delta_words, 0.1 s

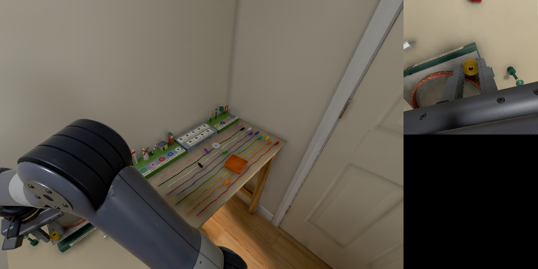R -439 559 237, 0 100 0, -77 0 -64, 24. Base. Camera 1428, 0 62 79, 100 0 0

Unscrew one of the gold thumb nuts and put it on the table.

R left 1 down 1 away 1 ccw 1 close 10 B500500500
